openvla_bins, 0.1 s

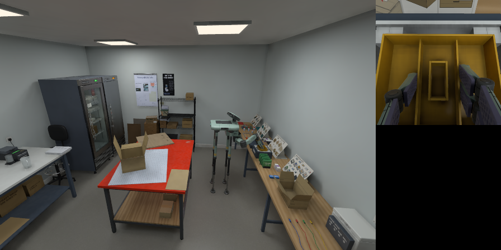R 1244 378 2887, 51 83 23, -11 33 -94, 57. Base. Camera 2255, 0 -94 -33

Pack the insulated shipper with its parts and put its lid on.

128 137 131 128 128 128 99 128 128 128
